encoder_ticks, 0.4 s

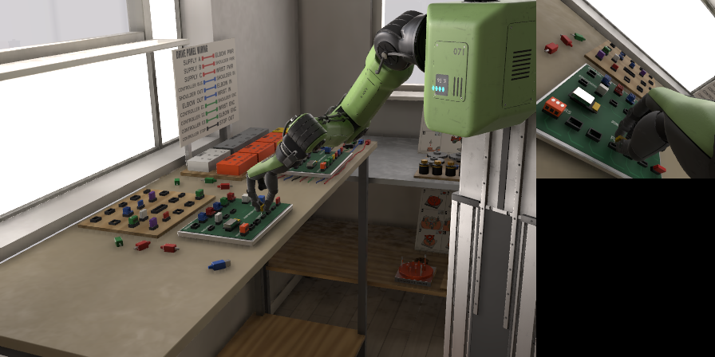R joints -23 47 138 -106 84, 306 -387 48, -3 -11 -99, 46 -88 9, 0, tips 15 39 124, 24 53 125, 6 55 125, -10 43 55. Torso joints 781. Base. Camera 1061 755 545, -54 -79 -30, -82 57 -4
1781,2583,3617,838,3003,0,15,39,124,24,53,125,6,55,125,-10,43,55,781,0,0,2048

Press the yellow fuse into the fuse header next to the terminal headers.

1780,2584,3616,841,3004,0,17,57,117,22,44,121,5,47,122,-10,43,55,780,0,0,2048
